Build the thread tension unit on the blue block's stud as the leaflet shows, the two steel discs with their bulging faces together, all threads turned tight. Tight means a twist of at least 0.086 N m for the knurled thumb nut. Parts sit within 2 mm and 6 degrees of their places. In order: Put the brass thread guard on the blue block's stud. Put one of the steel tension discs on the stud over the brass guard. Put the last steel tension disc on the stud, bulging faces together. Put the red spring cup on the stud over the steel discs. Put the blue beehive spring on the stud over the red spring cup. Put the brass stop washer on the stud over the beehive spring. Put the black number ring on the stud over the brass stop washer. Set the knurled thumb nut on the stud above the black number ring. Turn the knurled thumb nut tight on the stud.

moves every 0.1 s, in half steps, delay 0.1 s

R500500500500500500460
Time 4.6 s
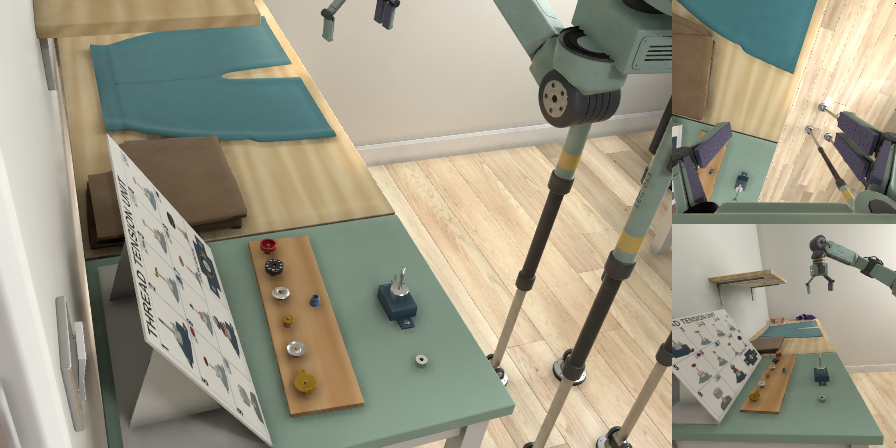C539 R524646579498600507581497559120e590620628

R499502493500496500460
R499504482500492500460
R497510463500484500460
R493516442500474500460
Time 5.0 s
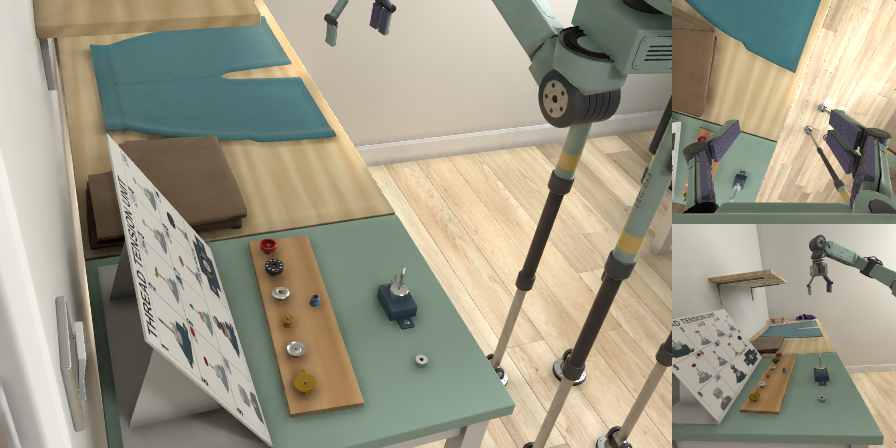C539 R524647576498600506577498563096e588620627

R491520426501464498460
R492520420501462498460
R491522417499460497466
R491522417498460499500
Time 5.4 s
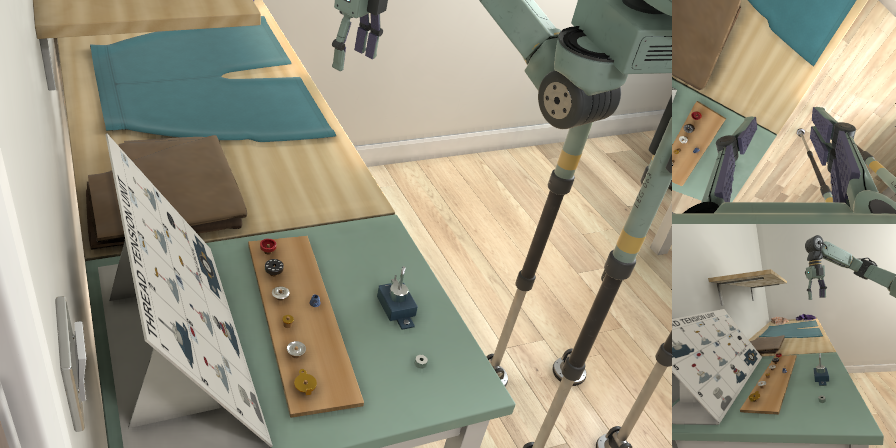C539 R522651560498600506558496581060e579621621

R491522417498460499500
R491520417500462500500
R491522417501462498500e445514456
R492522415499460497500
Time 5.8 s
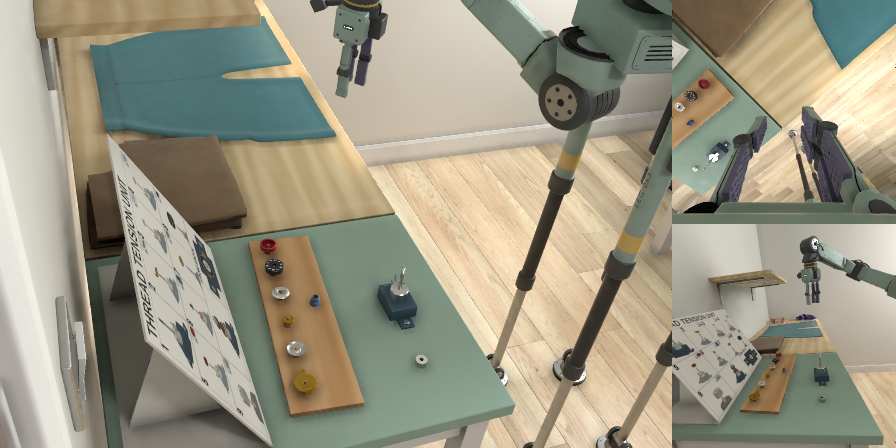C539 R521655543497600506533496594044e568623612

R490522419498460499500
R490522419498460499500
R493522418500460500500
R492522415500460500500
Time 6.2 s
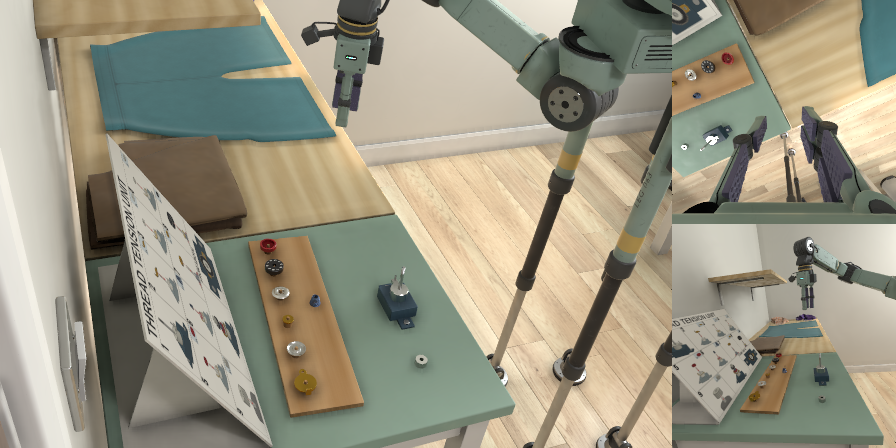C539 R519660526497600505505496600044e558625601

R491522417500462500500
R492522415498460499500
R491522417498460499500
R491520417498460499500
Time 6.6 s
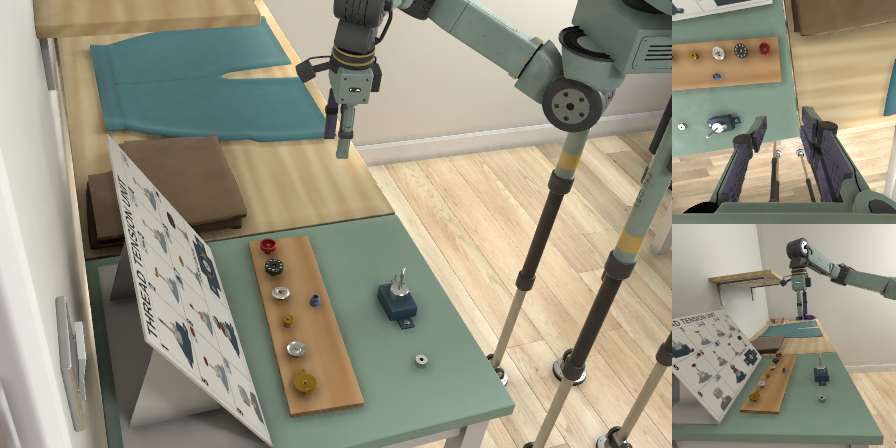C539 R517664509496600503477496597044e550628589

R491522417500460500500
R490522415500460500500e481492430
R491522417498462499500e484492432
R491520417498460499500
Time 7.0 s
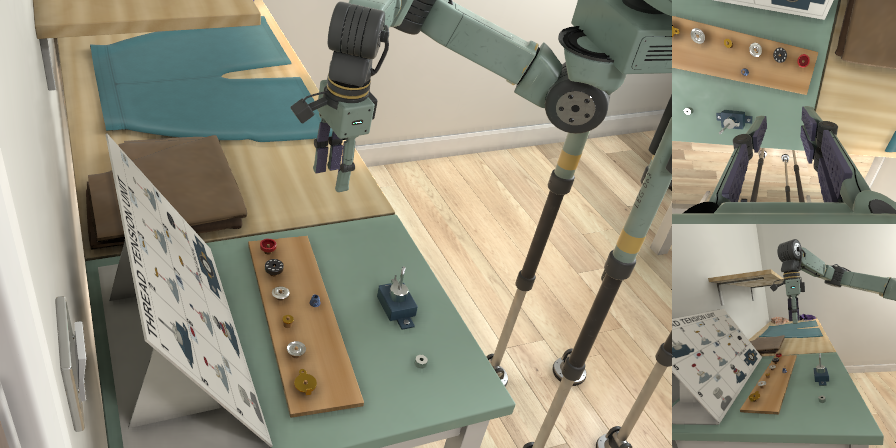C539 R515669492497600503451496587044e545628574

R490522419498460499500
R490522419500462500500
R491520417500462500500
R493520418500462500500
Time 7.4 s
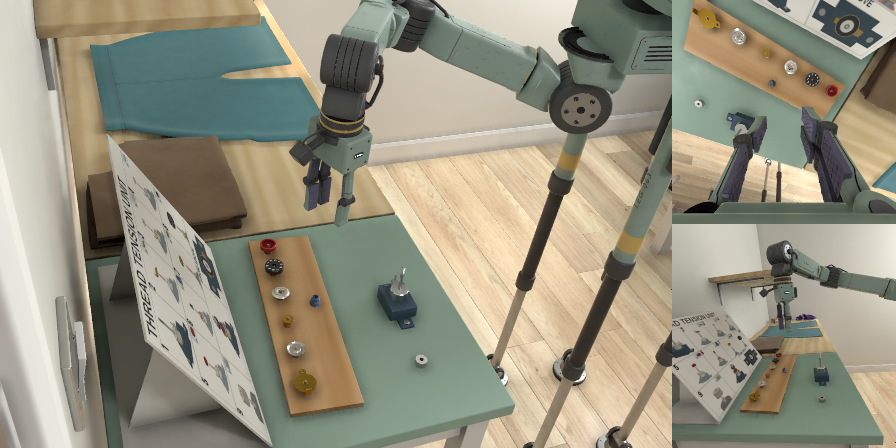C539 R514673475497600502429497570044e542631558

R491522417498460499500
R491524417498460499500
R491522417498460499500
R491522417500460500500
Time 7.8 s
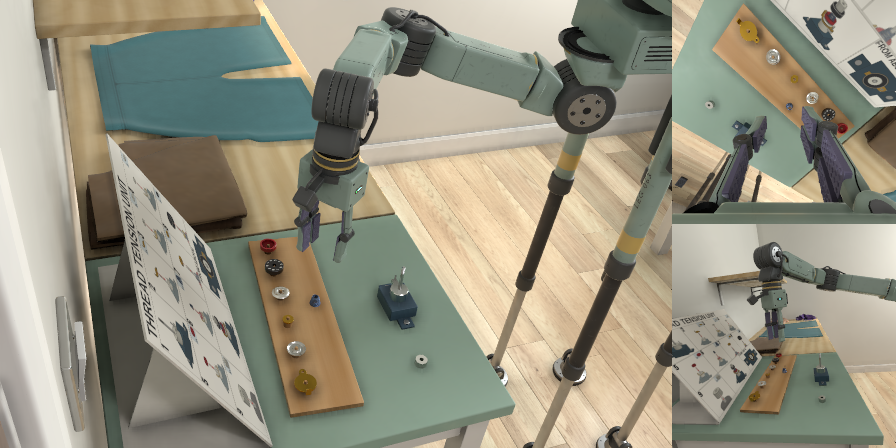C539 R512678458498600501412498547044e542634541

R491522417500460500500
R489522416500460500500
R489522416498462499500
R490520419497462501500
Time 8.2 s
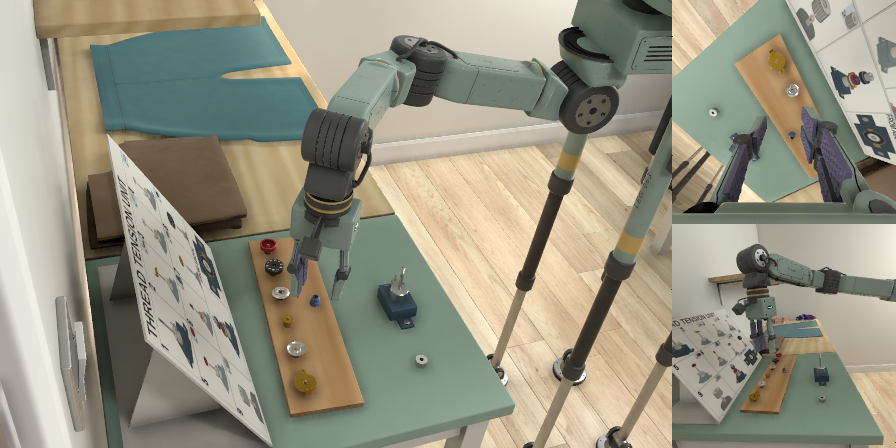C539 R510682441500600501402499521044e547638521

R490526423499462502500
R492536431500460500500
R493548447500462500500
R495560463498464499500
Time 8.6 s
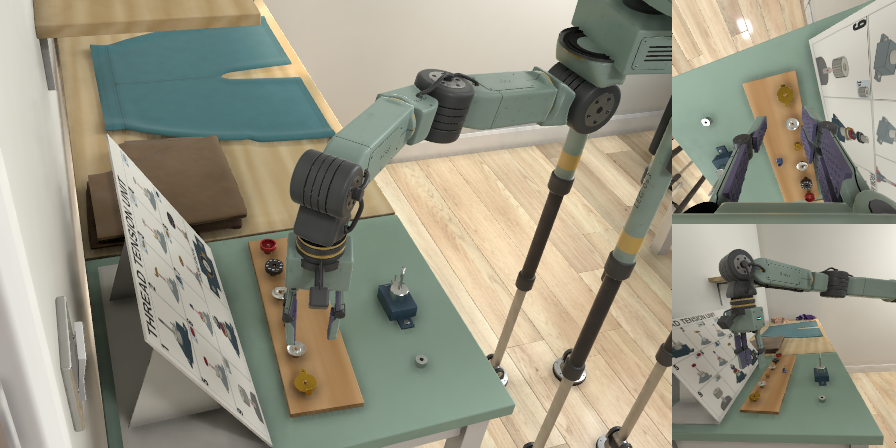C539 R509690427500600501400500493044e556642502

R494554480497470501500
R496542489499480502500
R499522497499490502500
R501512498500496500500
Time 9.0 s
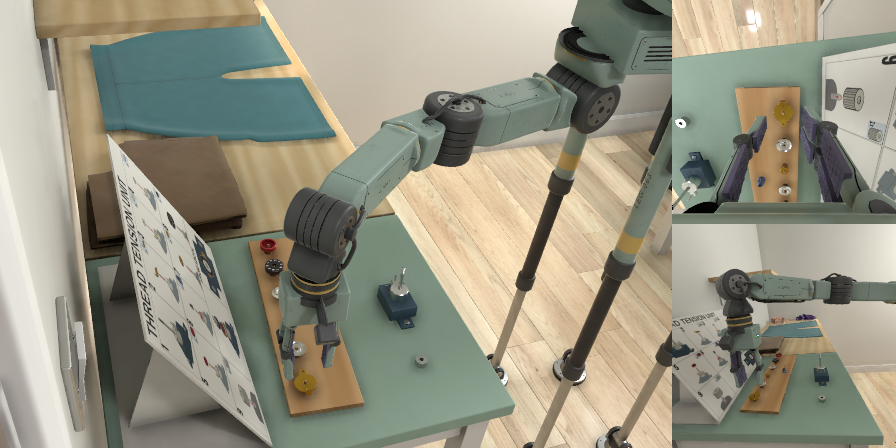C539 R508698424500600500403500477044e558647499

R498506499
hold
R500502500
hold
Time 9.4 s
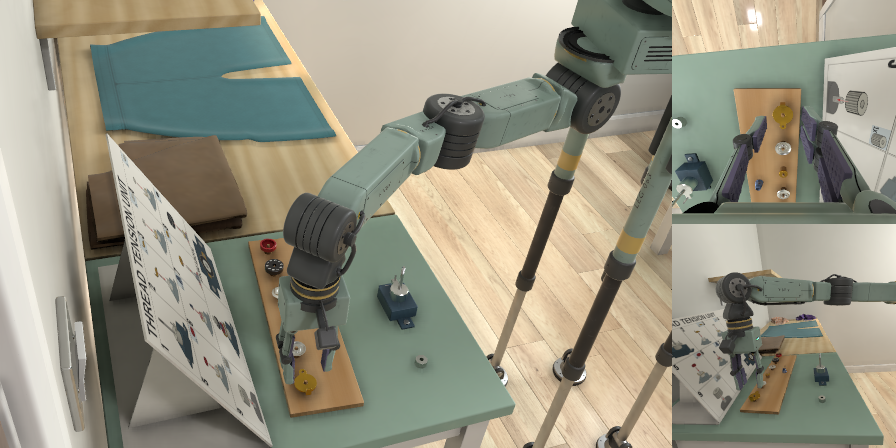C539 R508699424500600500403500477044e558647499

R500500500
hold
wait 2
R501510503
R503522503
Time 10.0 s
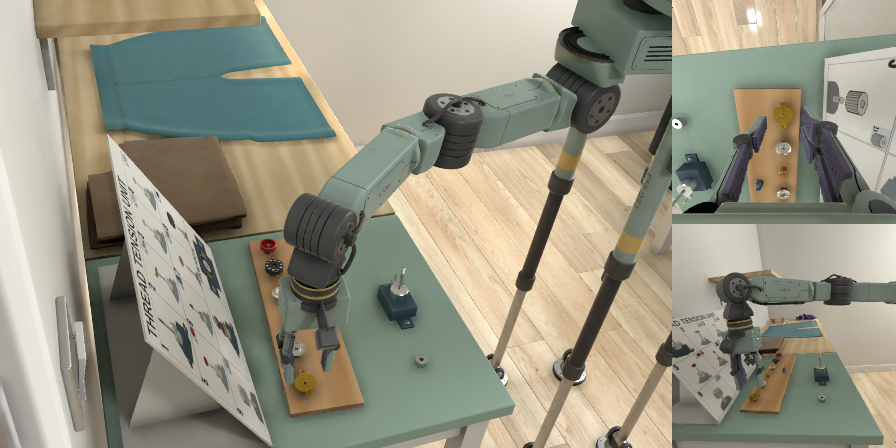C539 R508699424500600500403500477044e558647499

R502536505
R500540504
R500536504
R499526502
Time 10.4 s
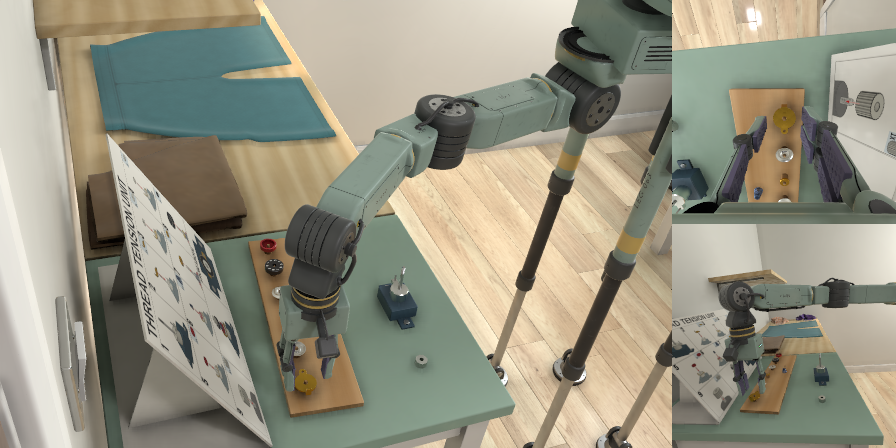C539 R509706425500600500403500477044e555651502

R500512500
R500506500
hold
R500502500
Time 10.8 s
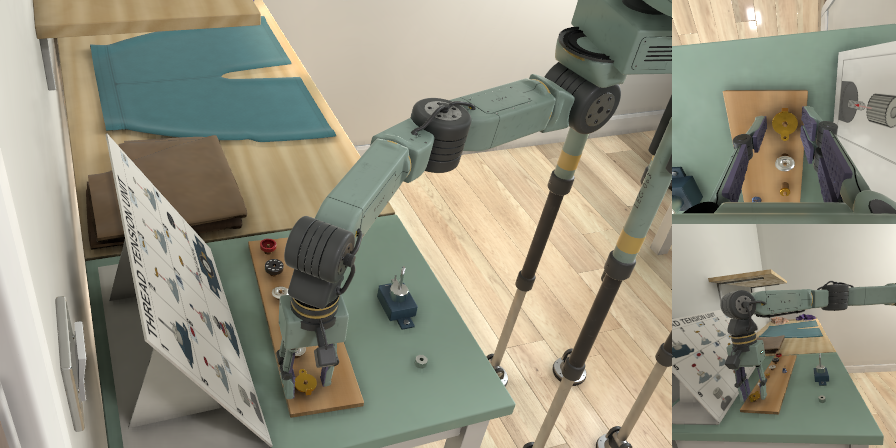C539 R509709425500600500403500477044e555652502

R500502500500500500483
hold
hold
hold
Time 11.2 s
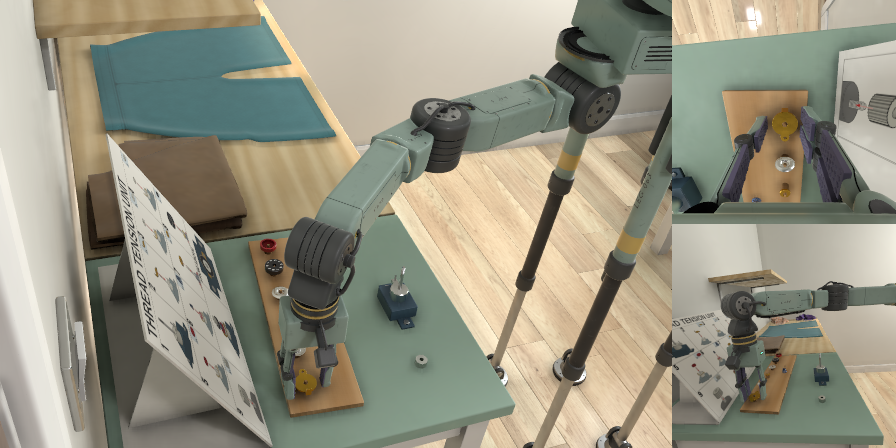C539 R509709425500600500403500477036e555652503

hold
hold
R500500500500500500493
hold
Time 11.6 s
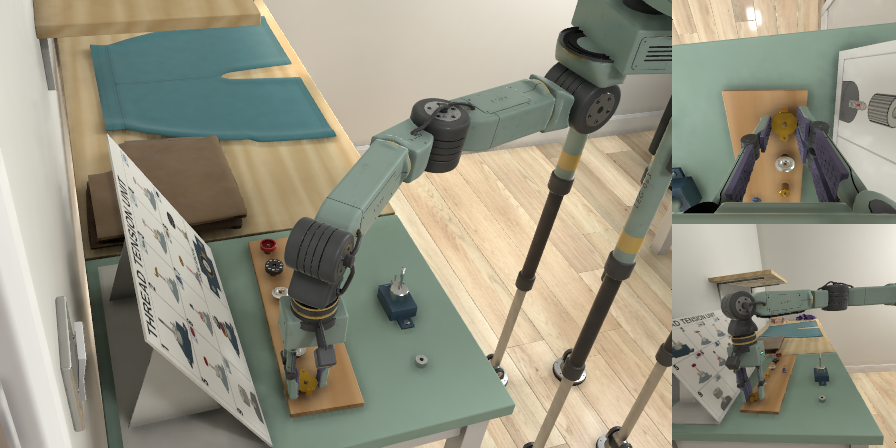C539 R509709425500600500403500477032e555652503

R500500500500500500504
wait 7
R500486500
R502470501
R508444508500498500500
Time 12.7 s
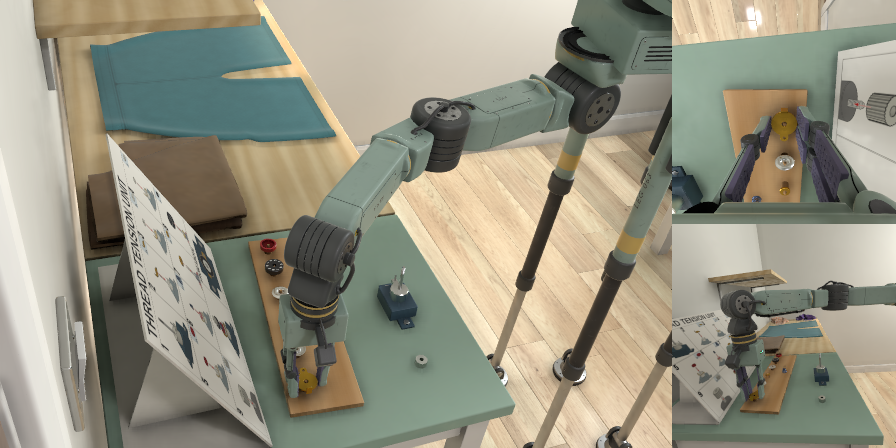C539 R509707425500600500403500477031e555651502

R517428521
R533432543498496499500
R550450564
R561470580501496498500
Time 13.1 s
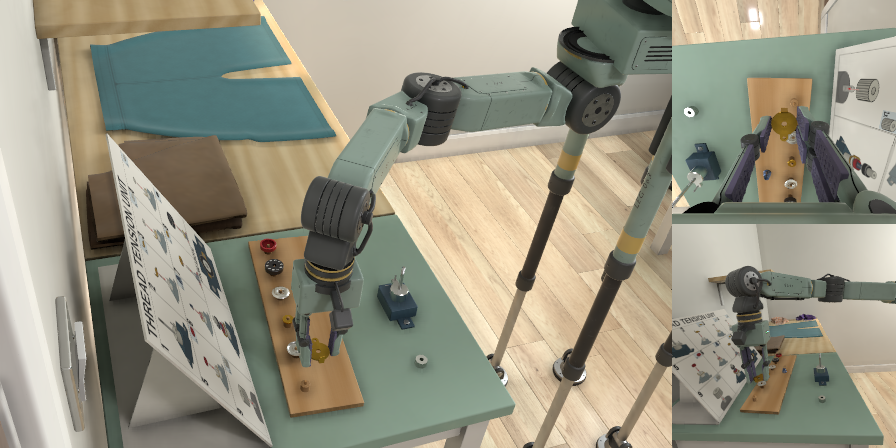C539 R515694432499600499403499475032e547644517

R571478586502496496500
R574484590502494496500
R575486592
R572486589501496498500e486496595
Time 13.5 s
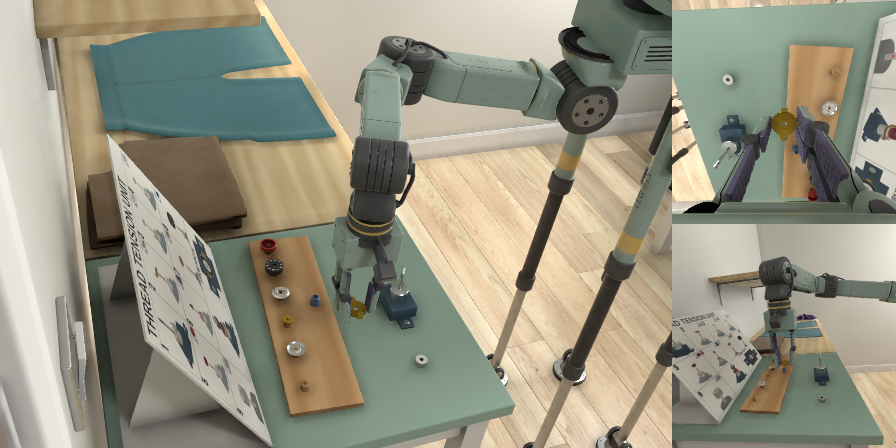C539 R529690451499600499404499472032e541641540

R572486589502496496500e491500588
R569490586502494496500
R565494579
R547504556
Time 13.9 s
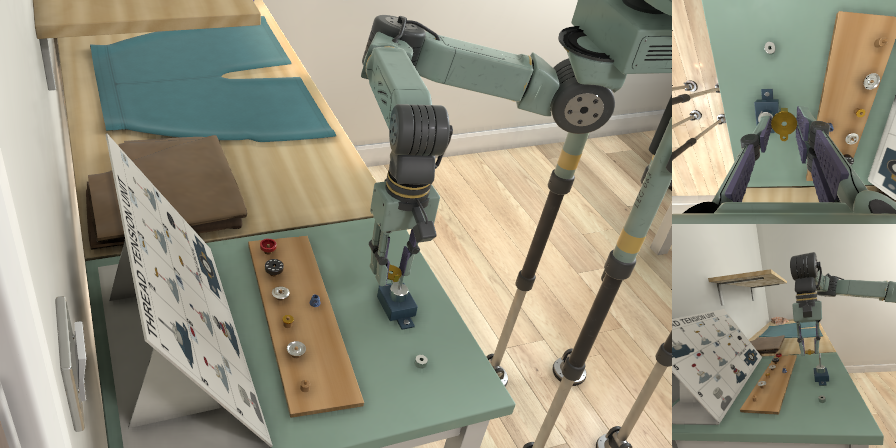C539 R543688468499600499405499469032e540640558

R525514528503498499500
R508516508
R501512503
R500506500
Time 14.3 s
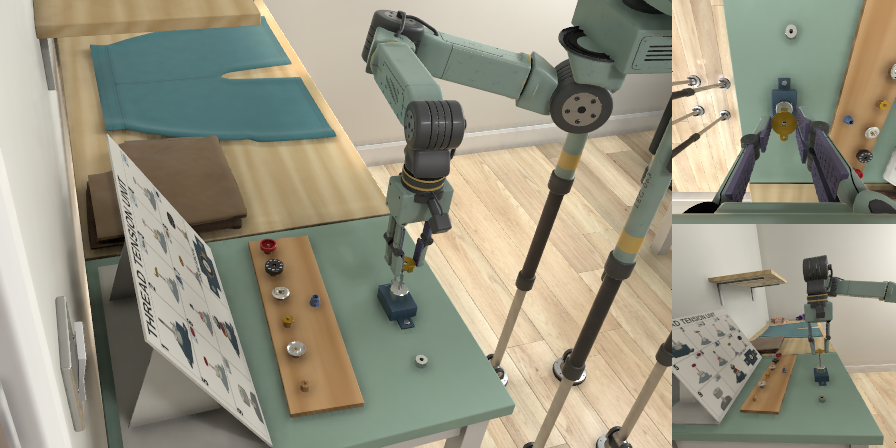C539 R546690472500600500405500468031e540641561

hold
R500502500
hold
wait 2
R500504500
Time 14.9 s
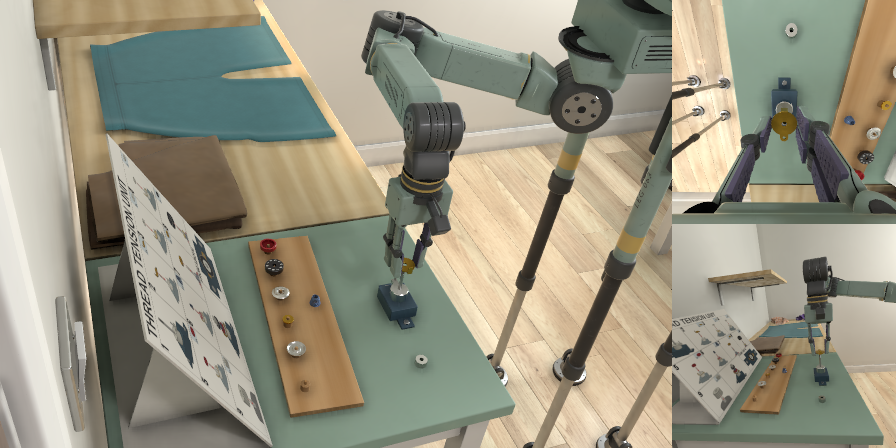C539 R546691472500600500405500468031e540641561

R499508502
R499514502
R499518502
R500526500
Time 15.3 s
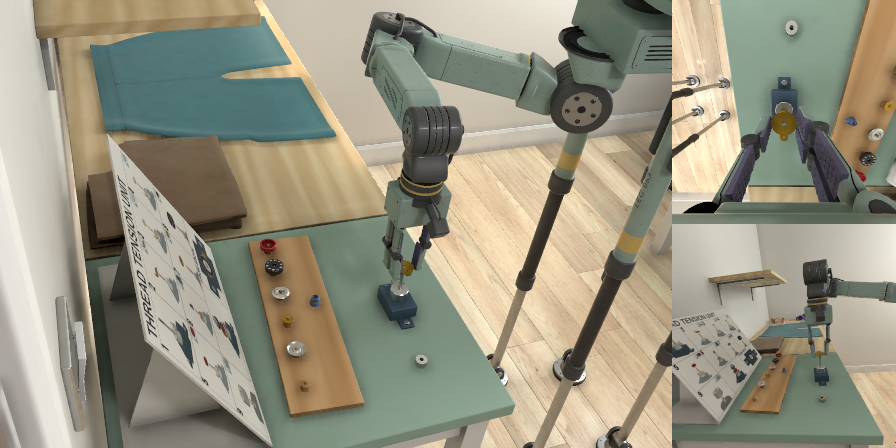C539 R546693472500600500405500468031e539643562

R500536500
R500542500
R500540500
R500530500
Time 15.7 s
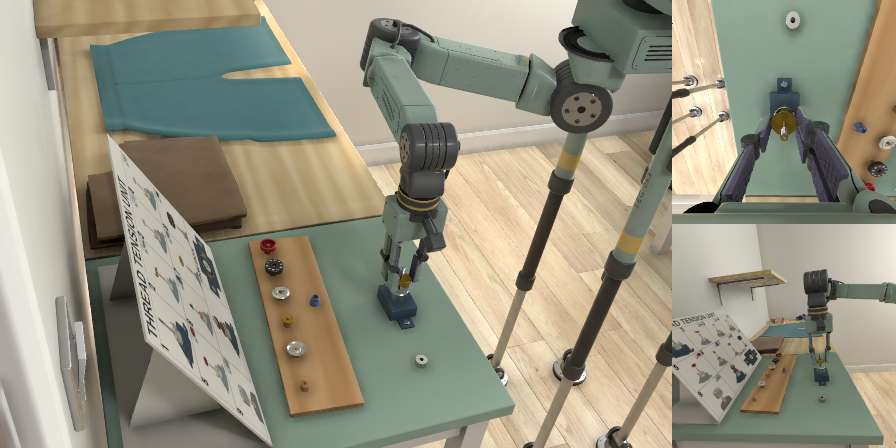C539 R546701472500600500405500468031e539646562

R500520500
R500510500
R500506500
hold
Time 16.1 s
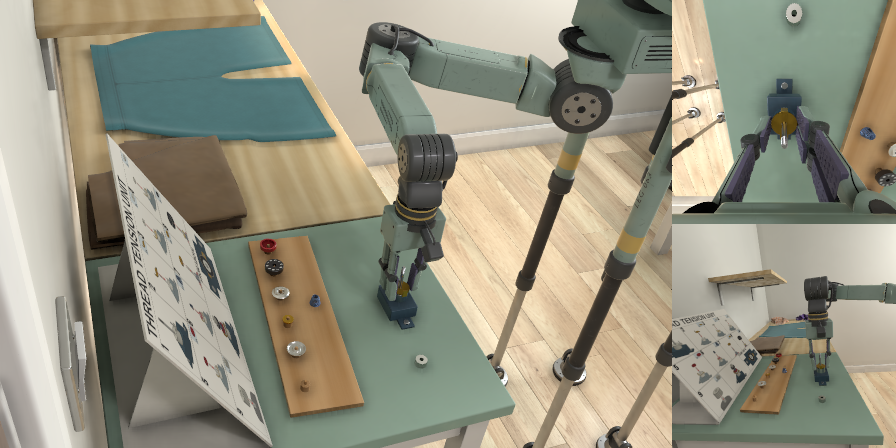C539 R546704472500600500405500468031e539648562

hold
hold
R500500500500498500511
hold
hold
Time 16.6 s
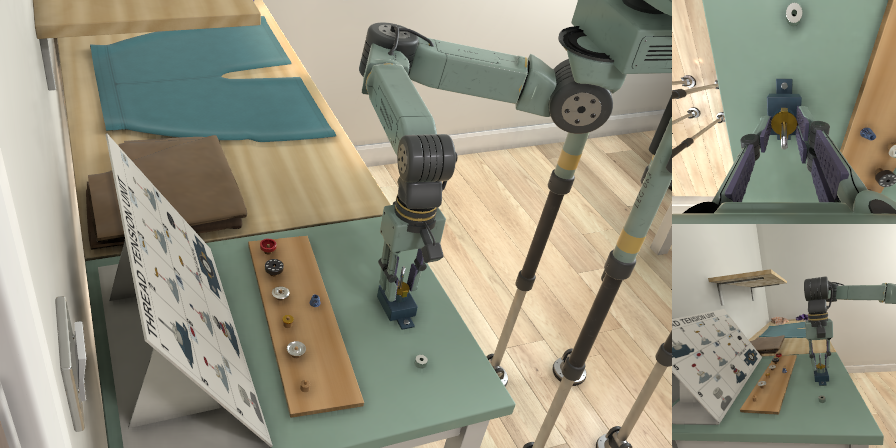C539 R546704472500600500406500467035e539648562

hold
hold
hold
R500494500
R500482500
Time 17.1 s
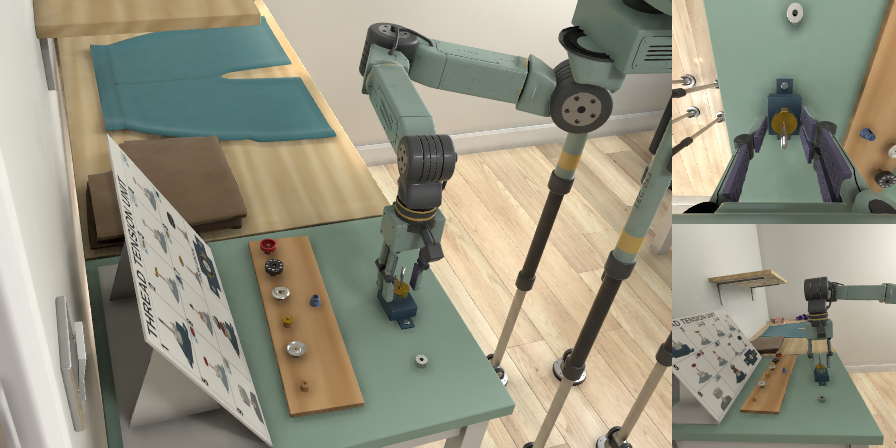C539 R546704472500600500406500467043e539648562

R500458500500500500496
R497432501
R478418499
R451422498
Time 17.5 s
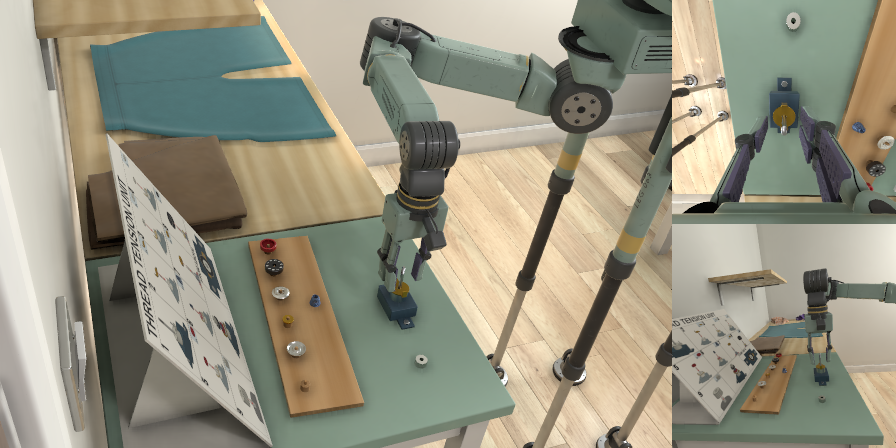C539 R545694472500600500406500467039e540642562

R422450498
R402488498
R392520498
R391534500e494530484
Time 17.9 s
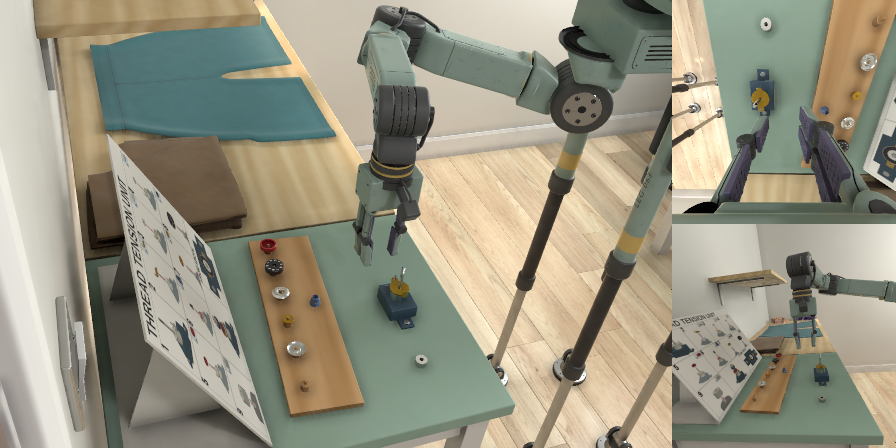C539 R529686472500600500406501467039e540640559

R392538498
R389540499
R402546498
R421556500
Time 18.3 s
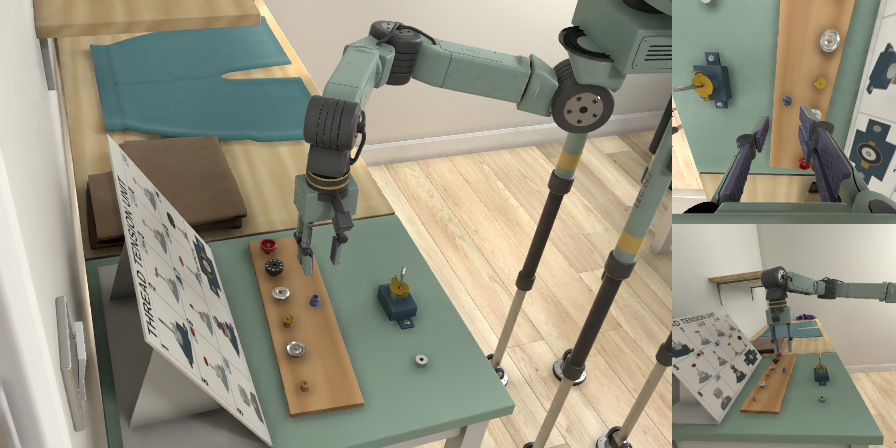C539 R507693471501600500406501467039e539645553

R445556500
R471542500
R492526499
R499514497
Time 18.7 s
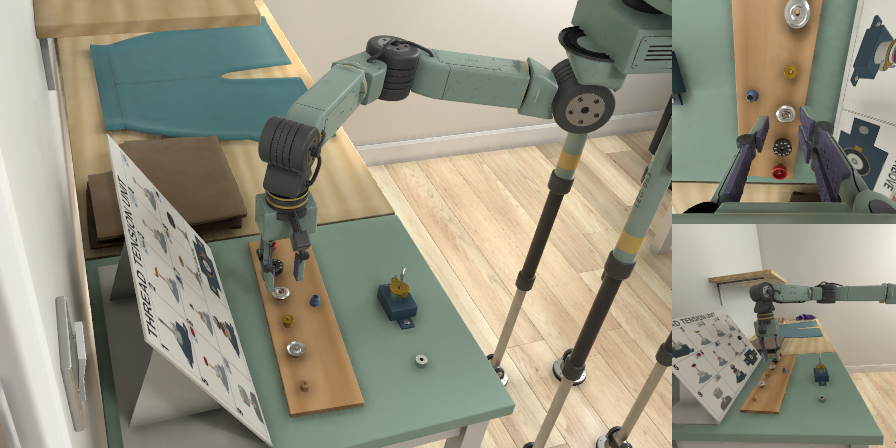C539 R497703471501600500406501467039e538650551

R500508500
R500504500
hold
hold
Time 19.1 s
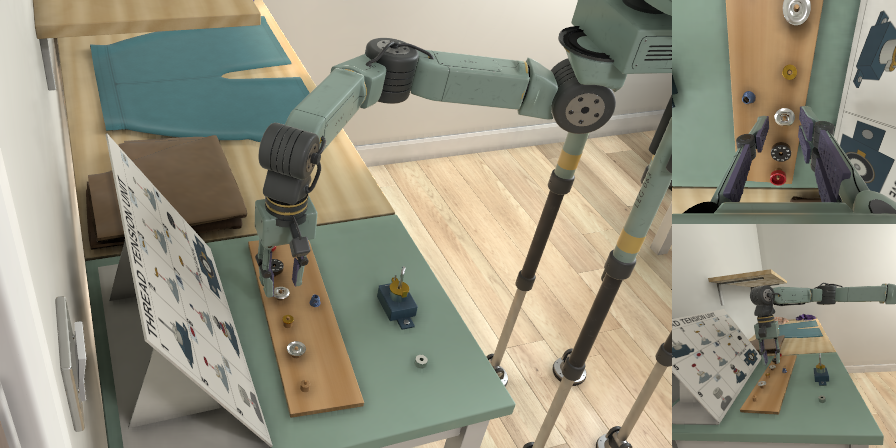C539 R497704471500600500406500467039e538650551

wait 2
R500510500
R500518500
R500522500
R500518500
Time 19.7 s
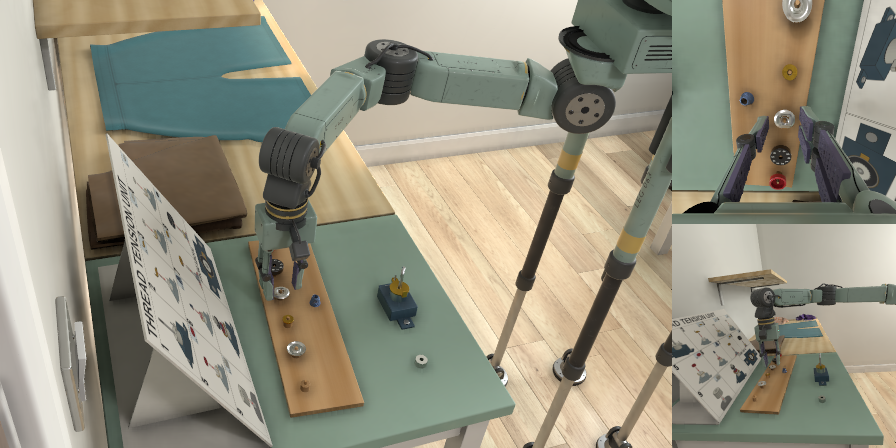C539 R497707471500600500406500467039e538651551

R500512500
R500506500
hold
R500500500500500500485
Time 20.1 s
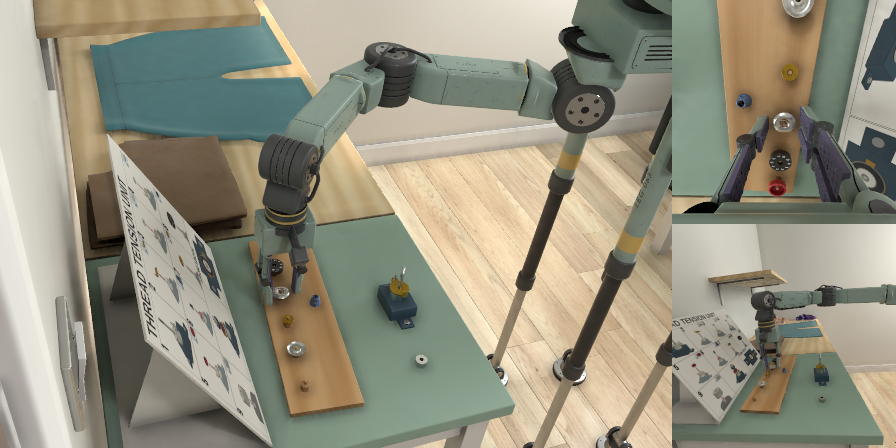C539 R497709471500600500406500467039e538652551

R500500500
hold
hold
hold
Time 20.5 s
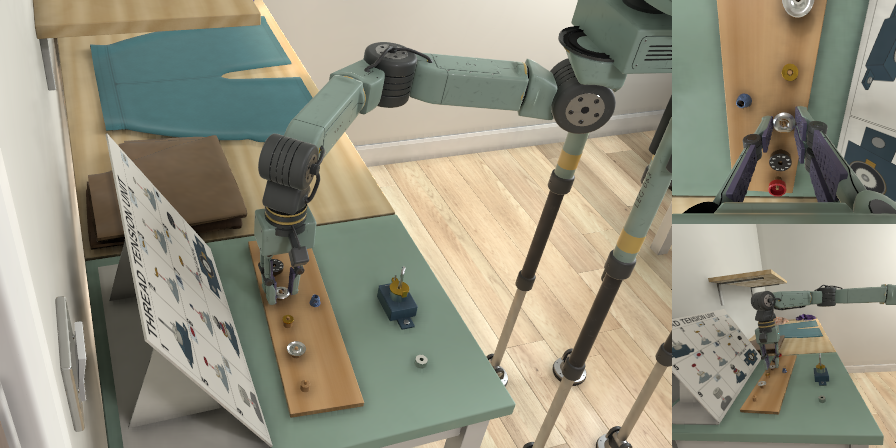C539 R497709471500600500406500467028e538652551

hold
R500500500500500500494
hold
hold
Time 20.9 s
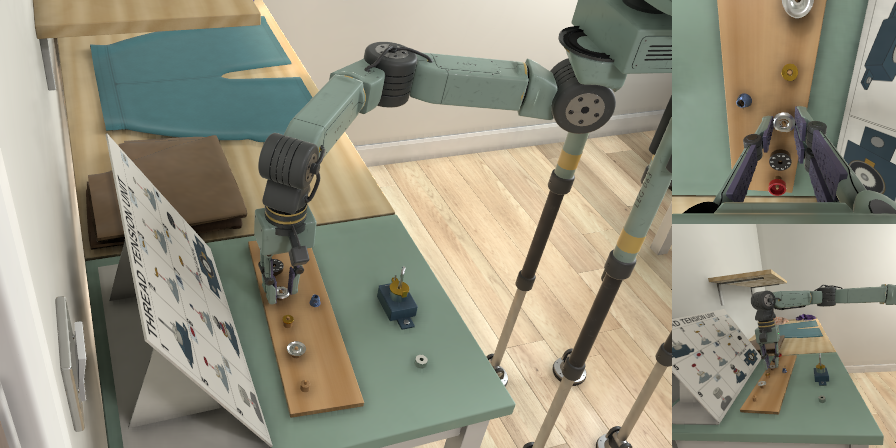C539 R497708471500600500406500467025e538652551

hold
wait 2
R502504501500500500511
hold
R500504500
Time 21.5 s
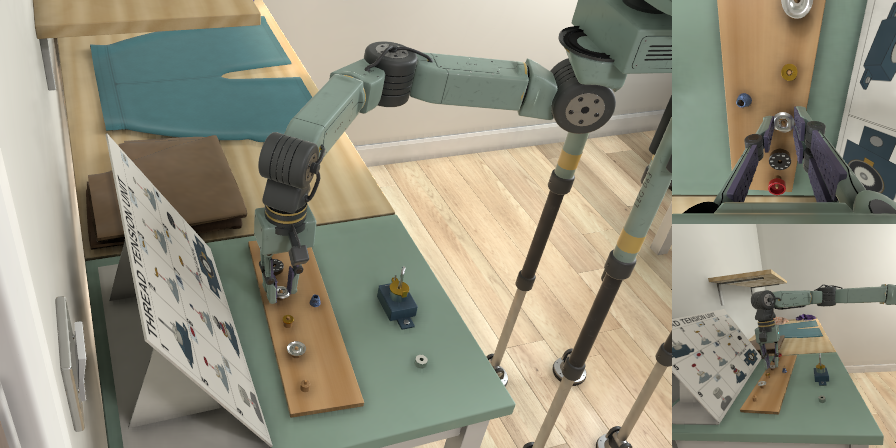C539 R497709471500600500406500467029e538652552

hold
hold
R500502500
hold
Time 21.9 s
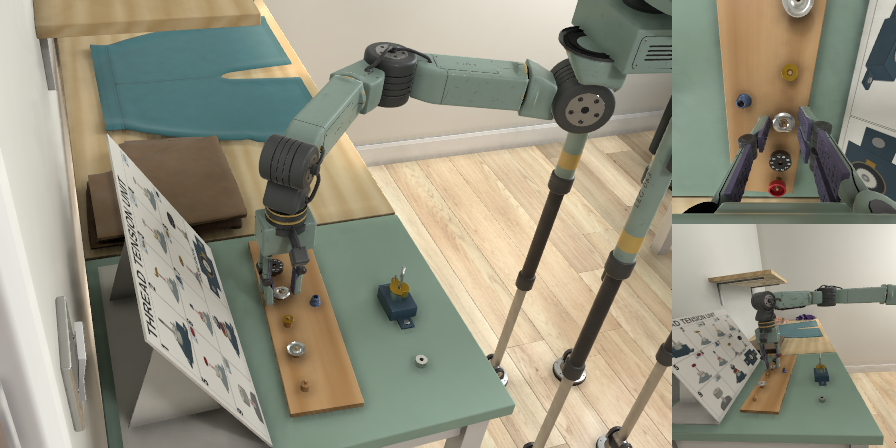C539 R497709471500600500406500467036e538652551

R502502501
hold
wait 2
R500500500500500500488
hold
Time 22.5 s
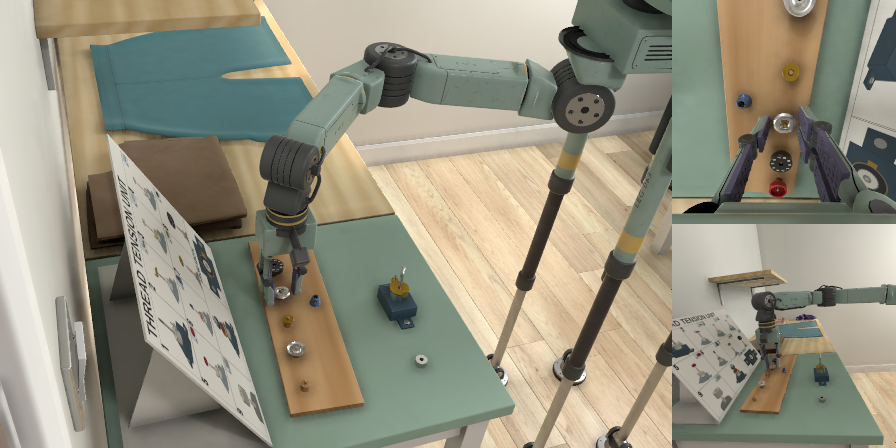C539 R497709471500600500406500467036e538652552

hold
hold
R500500500500500500493
hold
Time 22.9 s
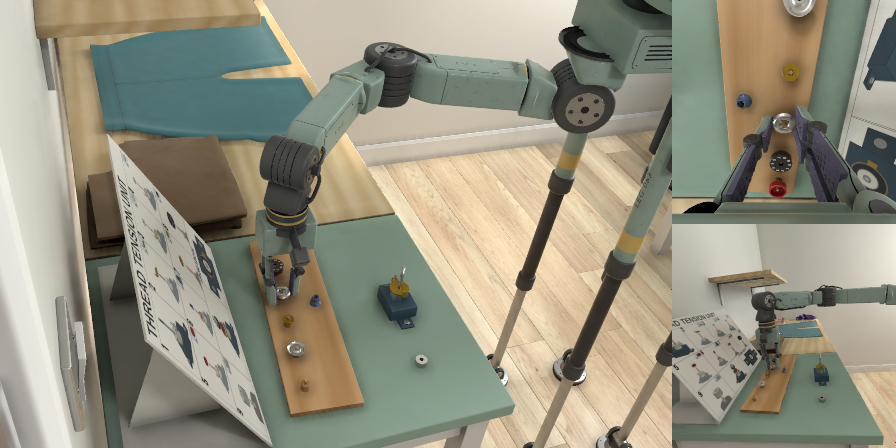C539 R497709471500600500406500467028e538652552

hold
hold
R500488500
R502470501
R513442501
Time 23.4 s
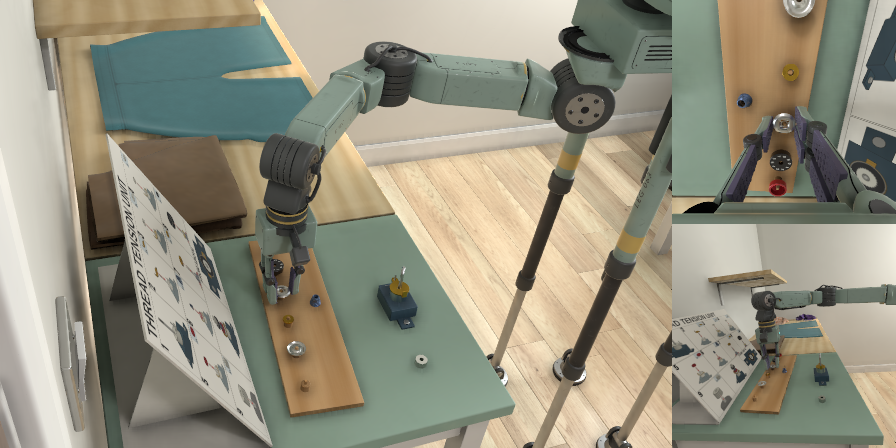C539 R498707471500600500406500467027e538651552

R529426500
R561430501
R589448502
R607466502
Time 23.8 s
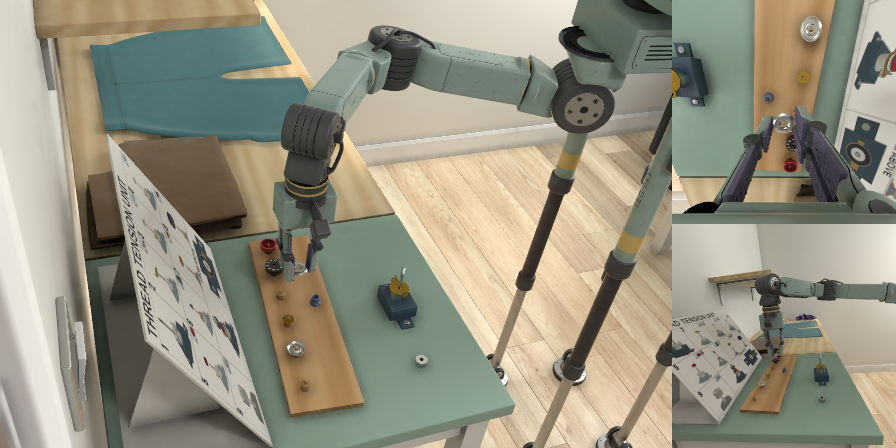C539 R509694471499600500406499467027e539644556

R616476501
R619482503
R615484503
R611488501e501496507
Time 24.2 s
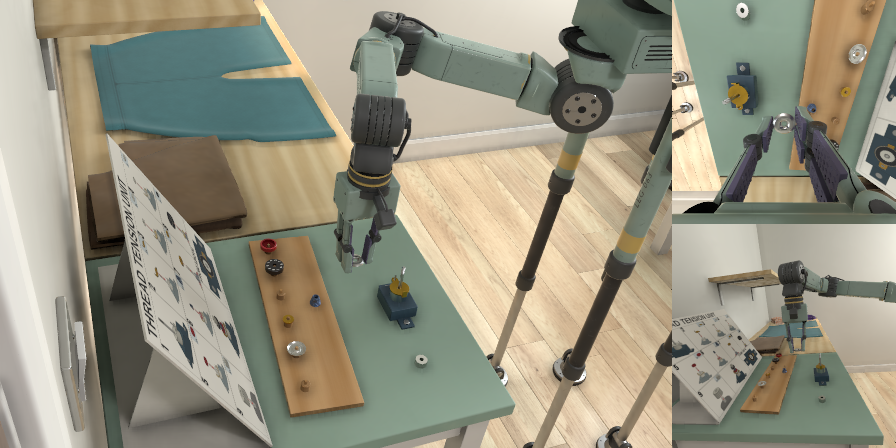C539 R532689472499600500406499467027e540641561

R598492502
R564506500
R529516500
R507518499
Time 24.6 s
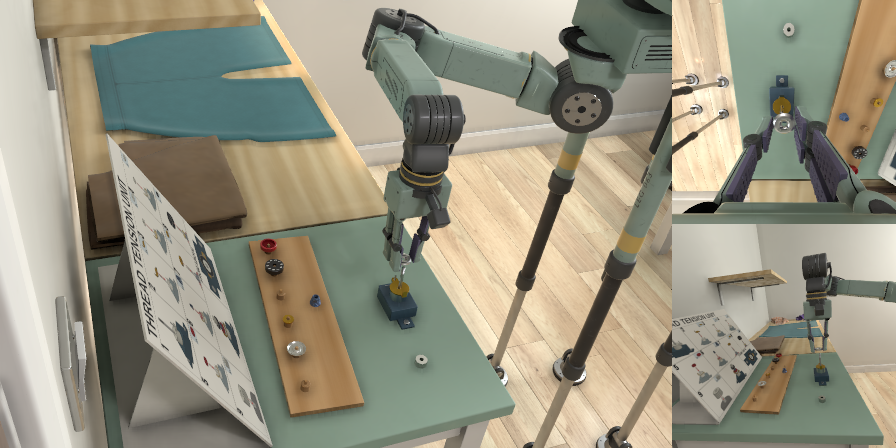C539 R546689472499600500406499467027e540641561

R503510499
R503506499
hold
hold
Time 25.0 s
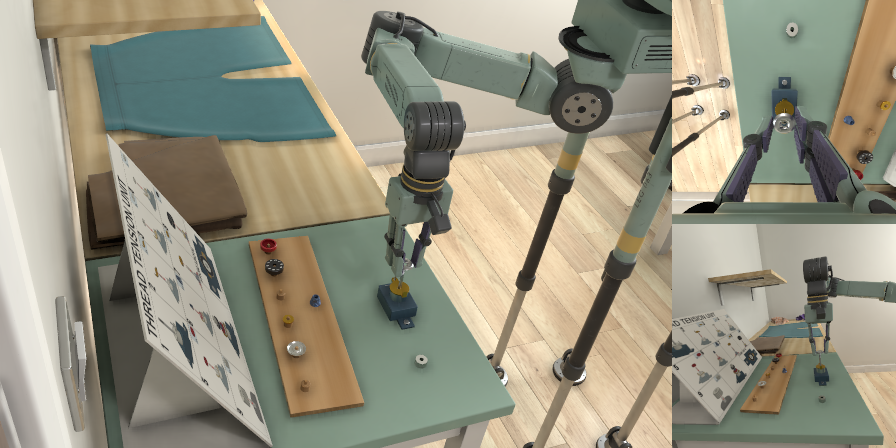C539 R546691472500600500406500467027e540642561

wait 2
R500504500
R499508497
R501512498
R501514498
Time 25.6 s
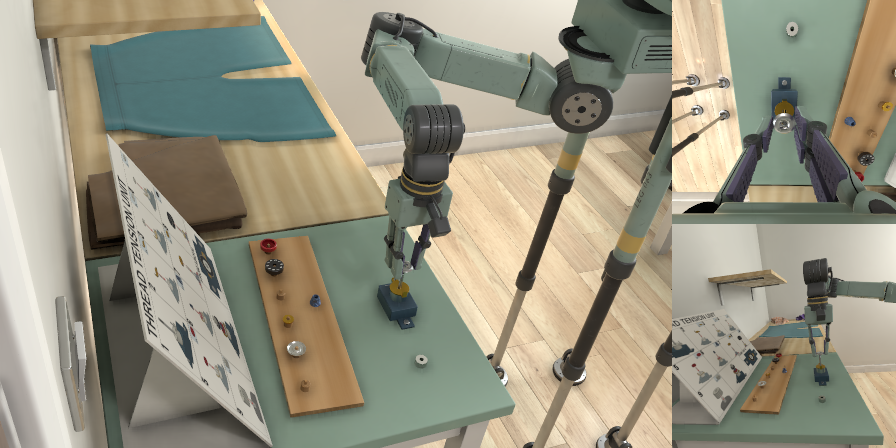C539 R546692472500600500406500467027e539642561

R500524500
R500534500
R500538500
R500538500
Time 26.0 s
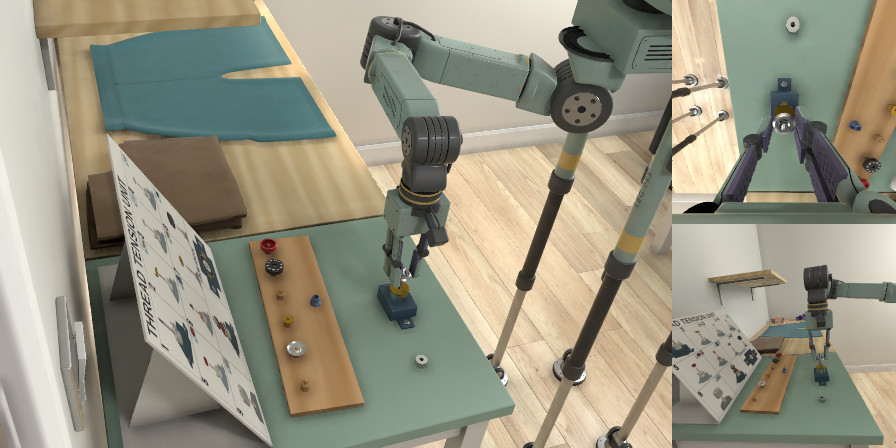C539 R546698472500600500406500467027e539645562

R500528500
R500518500
R500508500
R500506500
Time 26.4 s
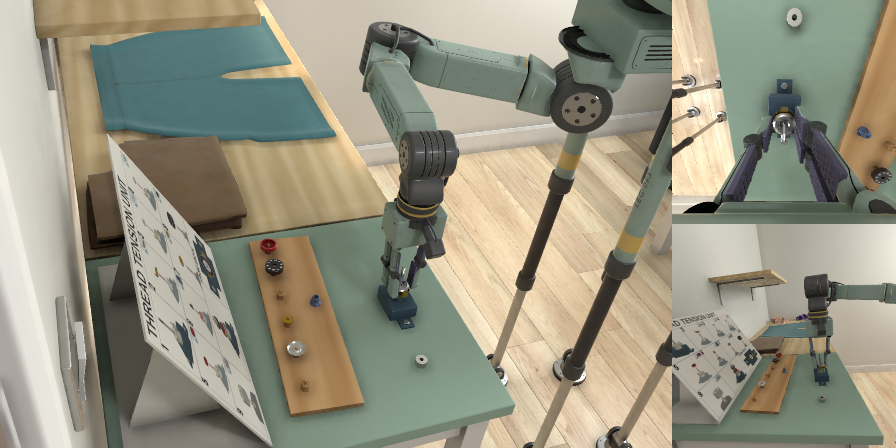C539 R546703472500600500406500467027e539647562

hold
hold
hold
R500500500500500500512
hold
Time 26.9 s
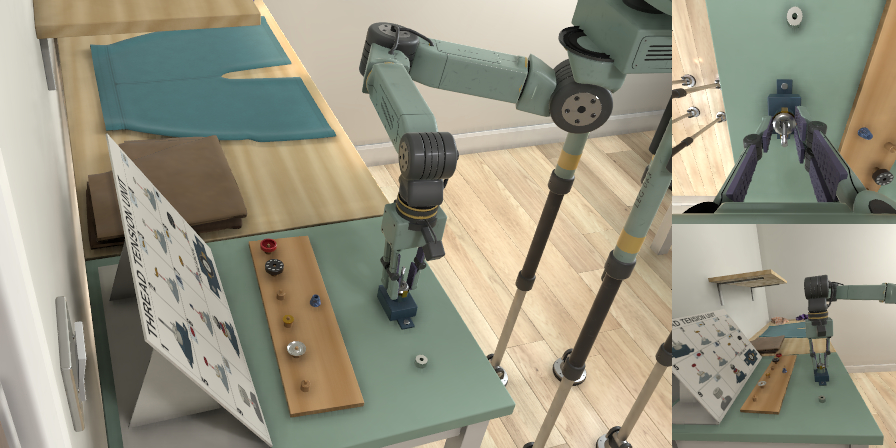C539 R546703472500600500406500467028e539647562

hold
hold
hold
hold
R500494500
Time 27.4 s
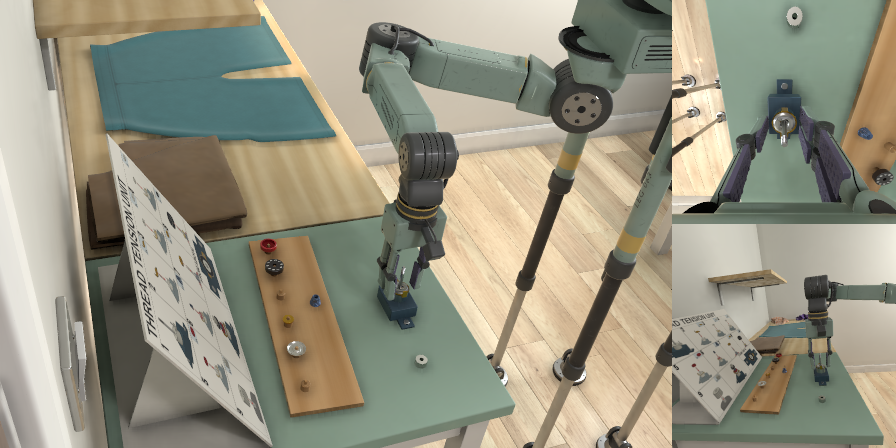C539 R546703472500600500406500467039e539647562

R500482500
R499458497
R494432495
R474424480
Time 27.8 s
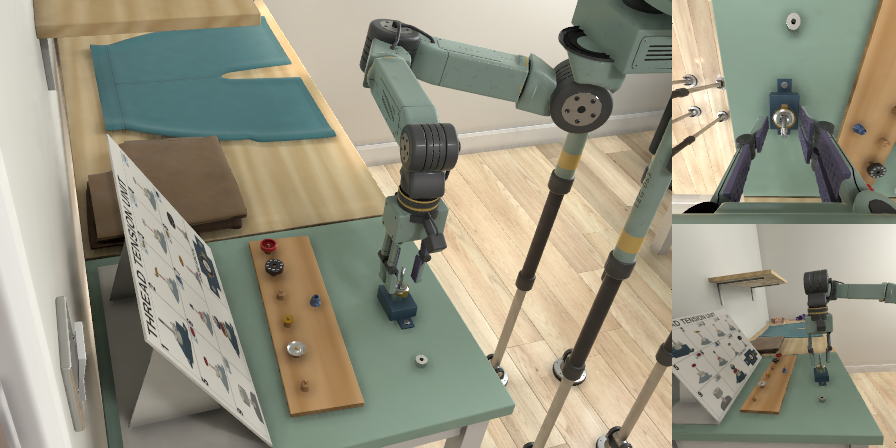C539 R546695471500600500406500467039e539643561

R449438462
R426466445
R414498438
R413524435
